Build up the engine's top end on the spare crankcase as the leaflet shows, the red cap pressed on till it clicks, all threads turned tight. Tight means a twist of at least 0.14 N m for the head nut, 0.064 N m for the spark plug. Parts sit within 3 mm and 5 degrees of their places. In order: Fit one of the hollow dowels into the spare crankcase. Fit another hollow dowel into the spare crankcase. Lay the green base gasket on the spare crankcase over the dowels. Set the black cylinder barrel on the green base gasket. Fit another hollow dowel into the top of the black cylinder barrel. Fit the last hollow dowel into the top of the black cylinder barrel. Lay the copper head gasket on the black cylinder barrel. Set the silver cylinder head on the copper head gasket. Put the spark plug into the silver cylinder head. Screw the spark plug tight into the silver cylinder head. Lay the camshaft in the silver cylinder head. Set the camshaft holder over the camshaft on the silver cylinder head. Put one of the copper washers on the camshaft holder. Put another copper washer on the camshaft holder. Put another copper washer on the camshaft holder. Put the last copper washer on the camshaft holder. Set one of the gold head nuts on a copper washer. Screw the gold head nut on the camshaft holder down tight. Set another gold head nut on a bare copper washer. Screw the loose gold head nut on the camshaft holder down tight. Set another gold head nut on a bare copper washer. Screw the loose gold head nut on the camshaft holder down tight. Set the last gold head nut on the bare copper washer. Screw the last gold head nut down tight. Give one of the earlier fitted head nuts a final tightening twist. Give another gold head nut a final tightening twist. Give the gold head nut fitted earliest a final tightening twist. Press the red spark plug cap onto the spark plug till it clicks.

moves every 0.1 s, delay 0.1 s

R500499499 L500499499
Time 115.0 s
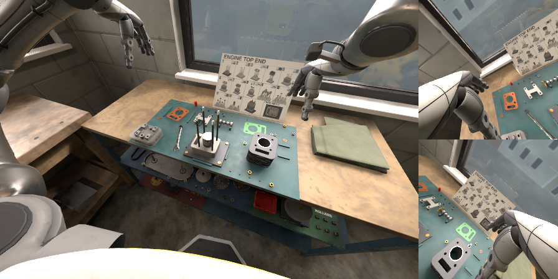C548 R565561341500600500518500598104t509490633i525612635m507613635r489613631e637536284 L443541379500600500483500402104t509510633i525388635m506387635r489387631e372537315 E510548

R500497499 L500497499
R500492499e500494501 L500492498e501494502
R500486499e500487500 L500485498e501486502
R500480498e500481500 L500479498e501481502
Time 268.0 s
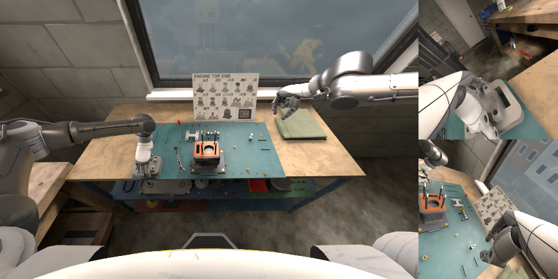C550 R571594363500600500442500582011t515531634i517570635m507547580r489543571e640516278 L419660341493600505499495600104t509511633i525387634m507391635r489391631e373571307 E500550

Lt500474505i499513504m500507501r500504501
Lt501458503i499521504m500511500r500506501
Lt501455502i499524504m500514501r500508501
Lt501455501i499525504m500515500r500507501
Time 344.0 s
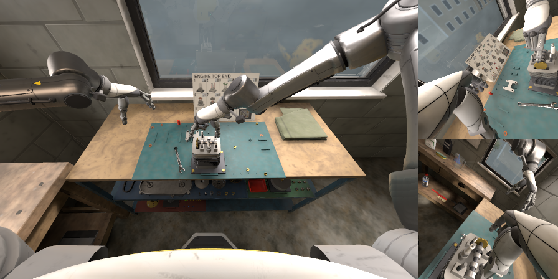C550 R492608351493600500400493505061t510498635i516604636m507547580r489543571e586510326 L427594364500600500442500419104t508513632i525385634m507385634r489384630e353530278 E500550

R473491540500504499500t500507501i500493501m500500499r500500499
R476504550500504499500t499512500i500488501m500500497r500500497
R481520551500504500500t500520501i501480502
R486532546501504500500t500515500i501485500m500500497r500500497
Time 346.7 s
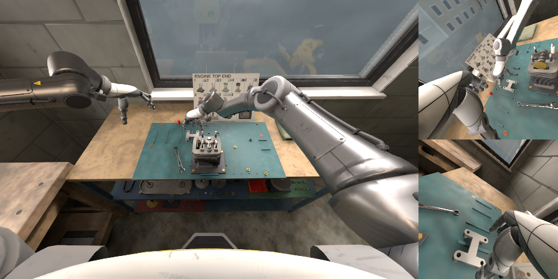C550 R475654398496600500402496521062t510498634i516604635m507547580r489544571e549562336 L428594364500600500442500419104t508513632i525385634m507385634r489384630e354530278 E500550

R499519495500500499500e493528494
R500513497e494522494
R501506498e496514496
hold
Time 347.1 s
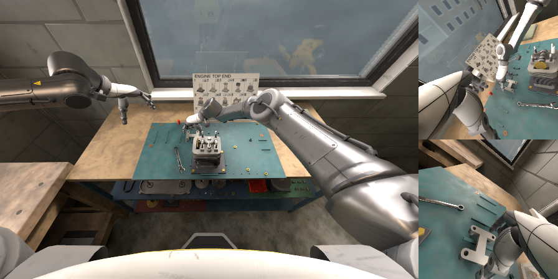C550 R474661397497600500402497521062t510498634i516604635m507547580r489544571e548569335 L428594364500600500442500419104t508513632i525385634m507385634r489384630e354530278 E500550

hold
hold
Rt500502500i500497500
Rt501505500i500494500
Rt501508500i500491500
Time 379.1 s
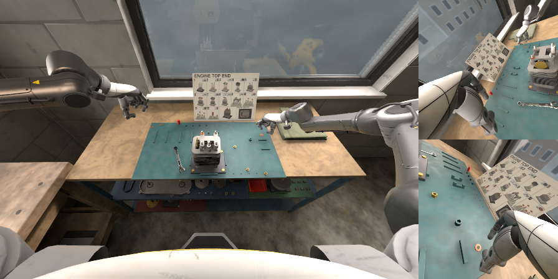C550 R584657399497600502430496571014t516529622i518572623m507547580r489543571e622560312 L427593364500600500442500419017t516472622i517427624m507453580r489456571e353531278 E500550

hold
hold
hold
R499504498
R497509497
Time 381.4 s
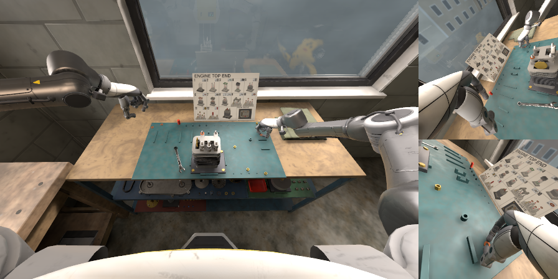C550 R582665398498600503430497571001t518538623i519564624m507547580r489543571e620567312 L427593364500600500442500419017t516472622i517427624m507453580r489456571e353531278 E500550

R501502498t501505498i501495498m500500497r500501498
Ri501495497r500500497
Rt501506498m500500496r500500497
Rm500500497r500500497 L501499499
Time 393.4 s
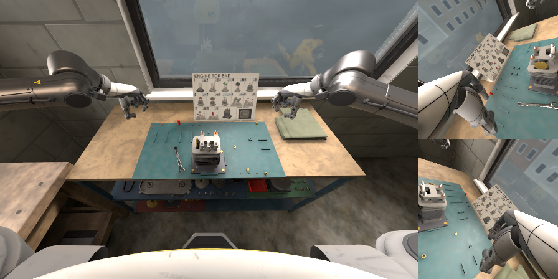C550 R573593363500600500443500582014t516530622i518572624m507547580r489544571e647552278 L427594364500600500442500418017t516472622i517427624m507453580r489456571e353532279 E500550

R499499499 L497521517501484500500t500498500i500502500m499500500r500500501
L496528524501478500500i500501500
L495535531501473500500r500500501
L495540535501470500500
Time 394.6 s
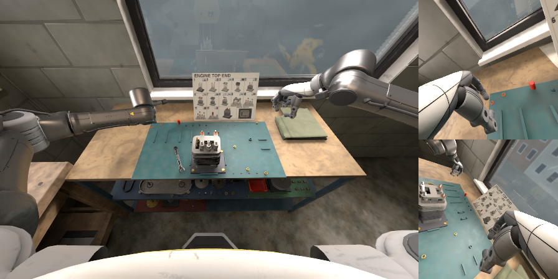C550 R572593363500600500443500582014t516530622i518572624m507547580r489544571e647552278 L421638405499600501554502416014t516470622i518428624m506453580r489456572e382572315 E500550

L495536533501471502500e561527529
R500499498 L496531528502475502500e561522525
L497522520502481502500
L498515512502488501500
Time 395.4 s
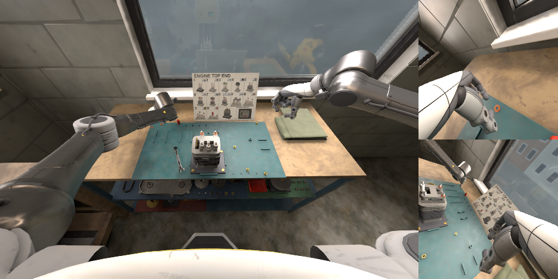C550 R572593363500600500443500582014t516530622i518572624m507547580r489544571e646552277 L418656421497600502586504450014t516470622i518428624m506453580r489456572e410584326 E500550

L500500498
hold
hold
L499499497
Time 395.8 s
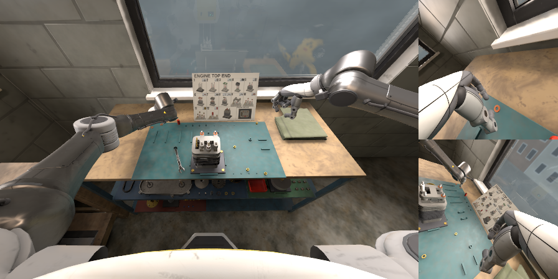C550 R572593363500600500443500582014t516530622i518572624m507547580r489544571e646552277 L418657421497600502586504449014t516470622i518428624m506453580r489456572e410584326 E500550

hold
hold
hold
L499503500
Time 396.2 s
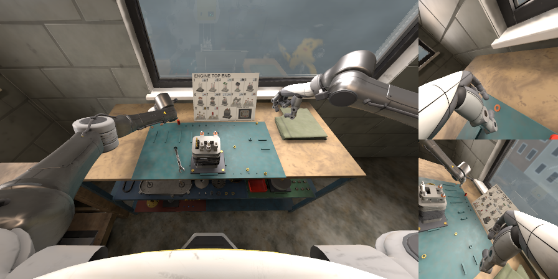C550 R572593363500600500443500582014t516530622i518572624m507547580r489544571e647552277 L418657421497600502586504449014t516470622i518428624m506453580r489456572e410584325 E500550

L499508502
L499514502
L499517502
L499515501
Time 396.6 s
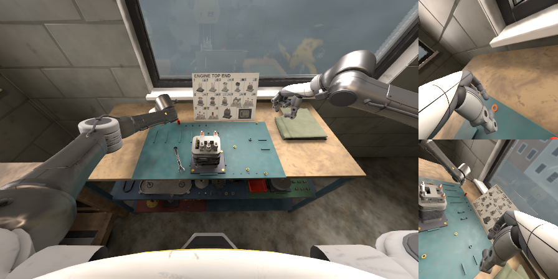C550 R572593363500600500443500582014t516530622i518572624m507547580r489544571e646552277 L418661422497600501586504449014t516470622i518428624m506453580r489456572e415587326 E500550

L499510499
L499505498
hold
hold
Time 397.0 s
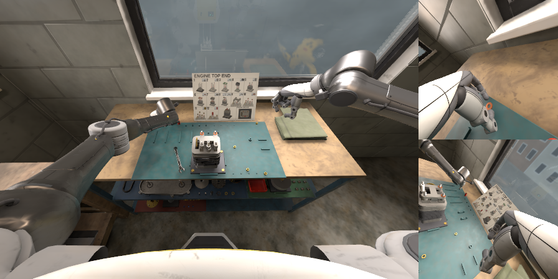C550 R572593363500600500443500582014t516530622i518572624m507547580r489544571e646552277 L418665423497600502586504449013t516470622i518428624m506453580r489456572e417589326 E500550

hold
Lt500499500i500502500
Lt501495500i501505500
hold
Li501505500
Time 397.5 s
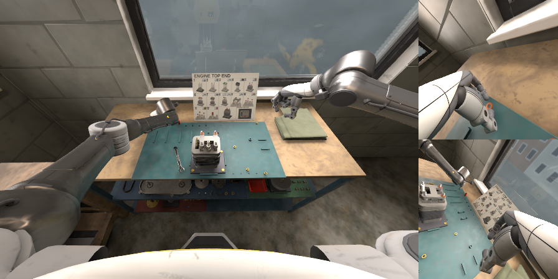C550 R572593363500600500443500582014t516530622i518572624m507547580r489544571e646552277 L418665423497600502586504449008t517467622i518432624m506453580r489456572e417589326 E500550

Lt501496500i500505500
L500501497t501496500i500505500
Lt501496500i500505500
Lt500496500i500504500
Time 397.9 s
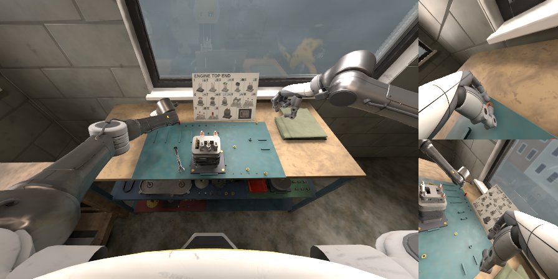C550 R572593363500600500443500582014t516530622i518572624m507547580r489544571e646552277 L418665423497600502586504449002t517463622i519436623m506453580r489456572e417589326 E500550

L499501498t500499500i500501500
L499501498t500496498i500504498m500500498r500500497
Lt500496498m500500496
Lt501495498i501505498r500500497
Lm500500497r500500497
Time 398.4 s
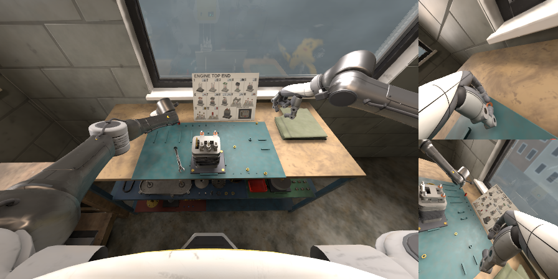C550 R572593363500600500443500582014t516530622i518572624m507547580r489544571e646552277 L418665423497600502586504449002t517463622i519436623m506453576r489456569e417589326 E500550

Lm500500497r500500497
hold
L499498498t500495499m500500497r500499497
L499493498t500496499i500504499m500500497r500499497
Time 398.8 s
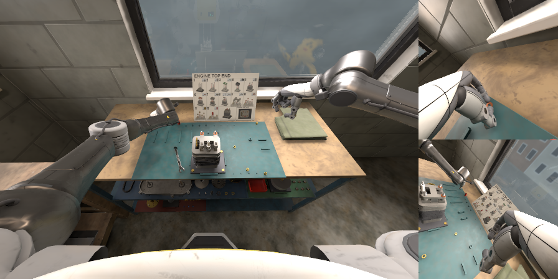C550 R572593363500600500443500582014t516530622i518572624m507547580r489544571e646552277 L418665423497600502586504449002t517463622i519436623m507453573r489456566e417589326 E500550

L500486497500501499500t500497499i500502499
L504477492500506499500m500500501r500499500
L509470486500514500500r500500502
L515466477500524500500
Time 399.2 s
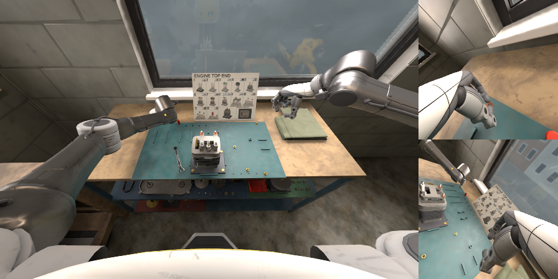C550 R572593363500600500443500582014t516530622i518572624m507547580r489544571e646552277 L420657420497600503581504441002t518463622i519436624m507453573r489455564e406584324 E500550

L521466469499533499500e446477482
L525467466499537499500e450474480
L526467465499538499500e457474480
L526467465499538499500e463474481
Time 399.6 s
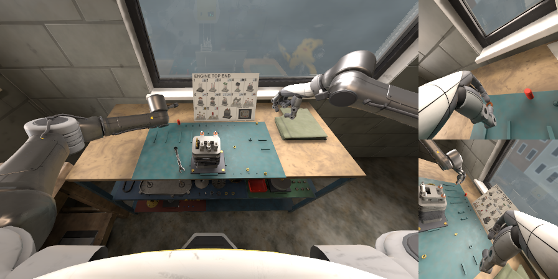C550 R572593363500600500443500582014t516530622i518572624m507547580r489544571e647552277 L430643407498600504542505410002t518463622i519436624m507453573r489455566e384575315 E500550

L526467465499538499500t500498500m500500502e468472482
L526467465498538499500
L526467466498538499500
L526467466499538498500
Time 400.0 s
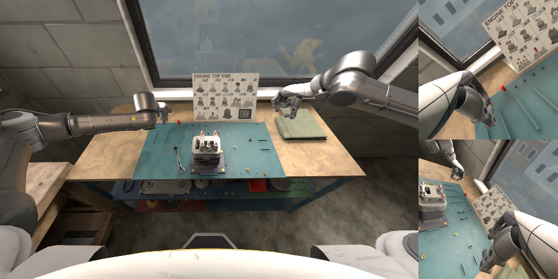C550 R572593363500600500443500582014t516530622i518572624m507547580r489544571e647552277 L443628391499600504482504402002t517463622i519436623m507453575r489455566e372563308 E500550

L527466466499539498500
L527467466499539499500e492459495
L528468466499538499500e497458498
L529471467499538499500
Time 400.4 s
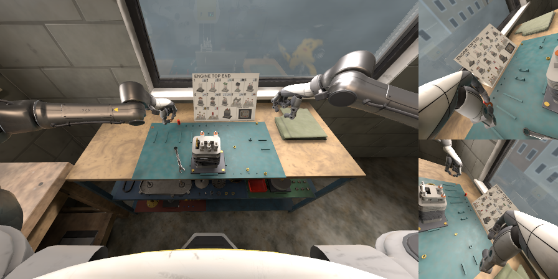C550 R572593363500600500443500582014t516530622i518572624m507547580r489544571e647552278 L453616379501600503438503422002t517463622i519436623m507453575r489455566e368547305 E500550

L532474467498539499500
L535479468498539500500
L538483469499538500500
L540489470499538499500
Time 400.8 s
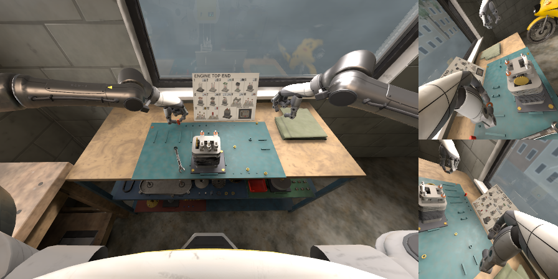C550 R572593363500600500443500582014t516530622i518572624m507547580r489544571e647552278 L467608366502600502406502467002t517463622i519436623m507453575r489455566e373535309 E500550

L542493471499539499500
L545497471499539500500
L547500472499538500500
L547501472499538500500
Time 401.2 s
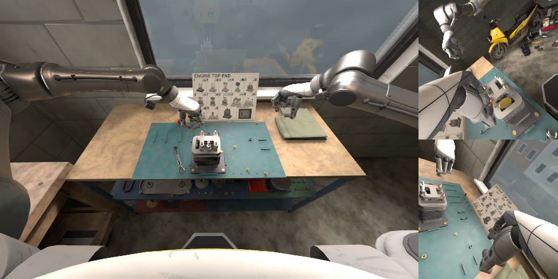C550 R572593363500600500443500582014t516530622i518572624m507547580r489544571e647552278 L486607354502600500403502522002t517463622i519436623m507453575r489455566e386540320 E500550

L546502473499537500500e553517532
L541502475499533500500e552512527
L534503479499528500500e547512521
L521508486499518500500e531513513
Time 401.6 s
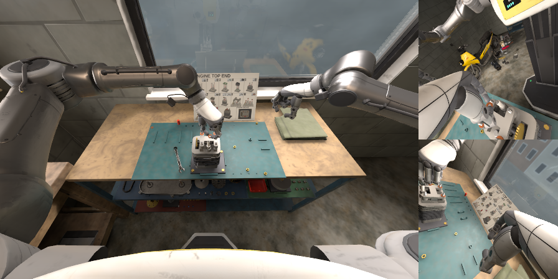C550 R572594363500600500443500582014t516530622i518572624m507547580r489544571e646552277 L503608344501600498424502565002t517463622i519436623m507453575r489455566e406546331 E500550

L509511493500508499500e515511506
L501508497
hold
L499498499500500500500
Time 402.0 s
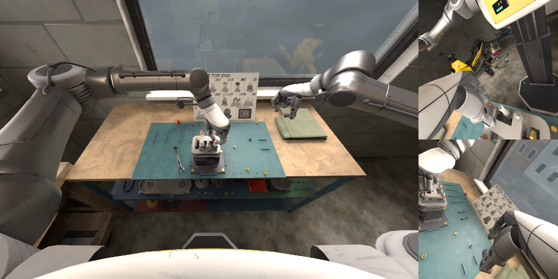C550 R572593363500600500443500582014t516530622i518572624m507547580r489544571e646552277 L506611342502600498429503571002t517463622i519436623m507453575r489455566e409548333 E500550

hold
hold
hold
hold
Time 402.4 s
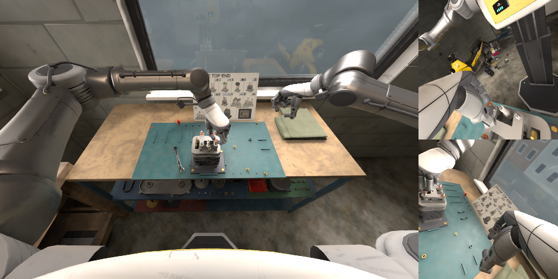C550 R572593363500600500443500582014t516530622i518572624m507547580r489544571e646552277 L506611342502600498430503571002t517463622i519436623m507453575r489455566e409548333 E500550

L497499500
L497499500
hold
hold
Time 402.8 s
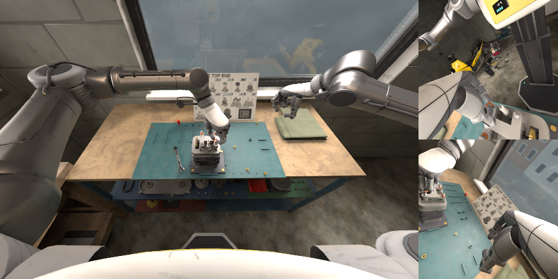C550 R572593363500600500443500582014t516530622i518572624m507547580r489544571e646552277 L505611343502600498429503571002t517463622i519436623m507453575r489455566e409548333 E500550

L499499499500500501500
L499498499499500502500
L499498498498500503500
L499498498498500503500
L499499499498500502500
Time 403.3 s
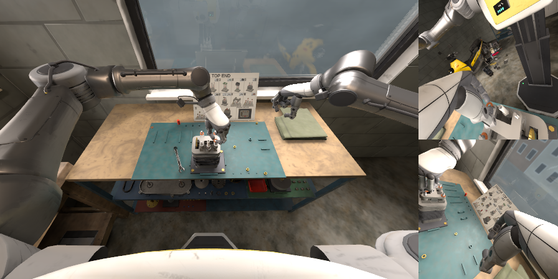C550 R572593363500600500443500582014t516530622i518572624m507547580r489544571e646552277 L505611343499600496429502571002t517463622i519436623m507453575r489455566e411547333 E500550

L499499499498500502500
hold
hold
hold
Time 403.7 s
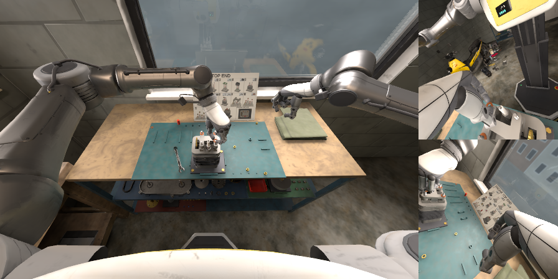C550 R572593363500600500443500582014t516530622i518572624m507547580r489544571e646552277 L505611343496600493429502571002t517463622i519436623m507453575r489455566e412547334 E500550

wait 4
L500500499
L500501499499500501500
L500503499
L499504499
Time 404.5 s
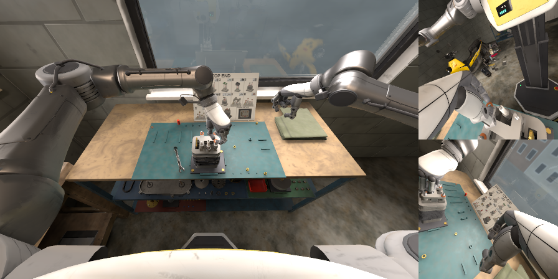C550 R572593363500600500443500582014t516530622i518572624m507547580r489544571e646552277 L506611343495600492429502571002t517463622i519436623m507453575r489455566e413548334 E500550

L499506499
L498507498
L498507498
L499506499
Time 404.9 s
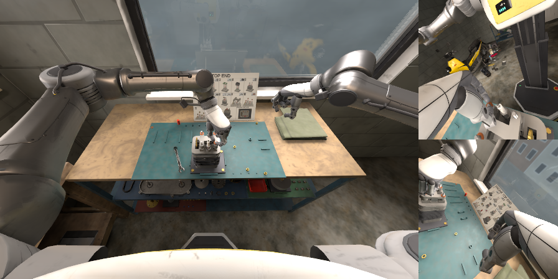C550 R572593363500600500443500582014t516530622i518572624m507547580r489544571e646552277 L505615342495600492429502571002t517463622i519436623m507453575r489455566e413550334 E500550

hold
L499501499
hold
hold
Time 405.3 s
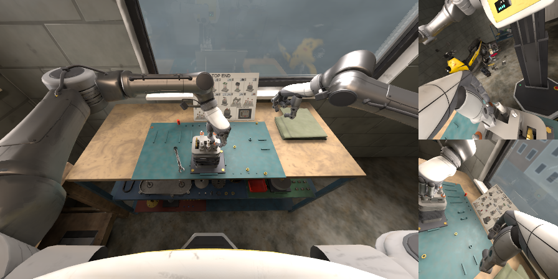C550 R572593363500600500443500582014t516530622i518572624m507547580r489544571e646552277 L505616342495600493429502571002t517463622i519436623m507453575r489455566e413551334 E500550

Lt500498499i500502500
Lt500499500i500501500
Lt500501500i500499500
hold
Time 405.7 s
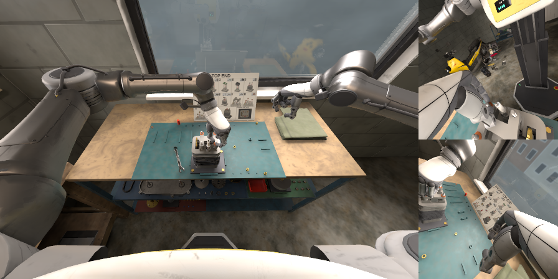C550 R572593363500600500443500582014t516530622i518572624m507547580r489544571e646552277 L505616342495600493429502571002t518462622i519436624m507453575r489455566e413551334 E500550

Lt500502500i500499500
Lt499505500i499496500m500500502r500501502
Lt499507500i499493500r500501504
Li499494500m500501503r500501504
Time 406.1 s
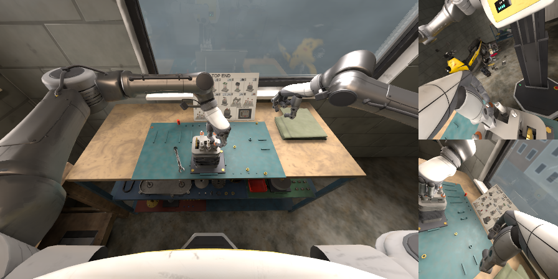C550 R572593363500600500443500582014t516530622i518572624m507547580r489544571e646552277 L505616342495600493429502571008t517467622i518432624m507453576r489456567e413551334 E500550

Lm500500502r500500503
Lm500500502r500500502
L499498499m500499502
L499494499
L499489499
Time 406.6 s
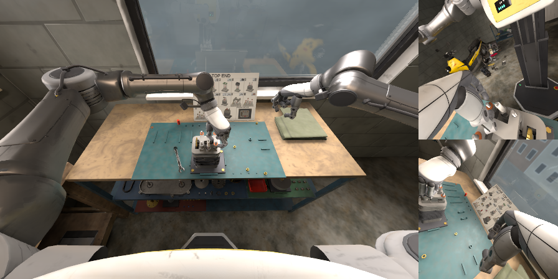C550 R572593363500600500443500582014t516530622i518572624m507547580r489544571e646552277 L505615343495600493429502571013t516470622i518428624m507453579r489456571e413550334 E500550

L499483498m500500501
L499479498e502487501
L499481499
L499486499
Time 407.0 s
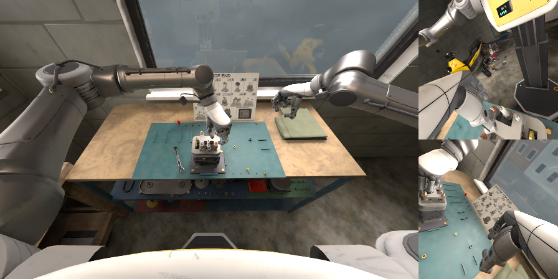C550 R572593363500600500443500582014t516530622i518572624m507547580r489544571e646552277 L506608342495600493429502571013t516470622i518428624m507453580r489456571e413545334 E500550

L499492499
hold
hold
hold
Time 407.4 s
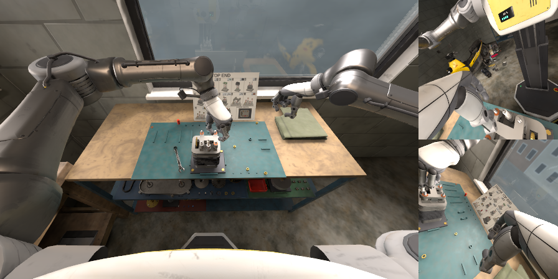C550 R572593363500600500443500582014t516530622i518572624m507547580r489544571e646552277 L506605343495600493429502571013t516470622i518428624m507453580r489456571e413544334 E500550

L492500503500494500500
L483502509500487500500
L470504518500478499500
L459505526501470499500e456496482
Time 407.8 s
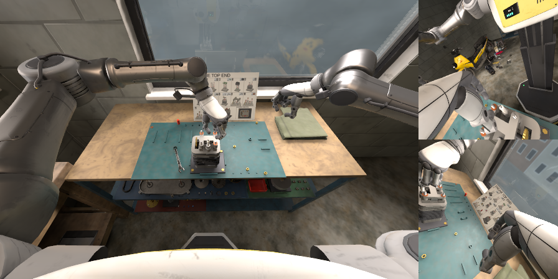C550 R572593363500600500443500582014t516530622i518572624m507547580r489544571e646552277 L499606347497600492418502557013t516470622i518428624m507453580r489456571e404544331 E500550

L451506531501464499500e451491476
L449506533502461499500
L448507533502460500500
L448507534502459500500
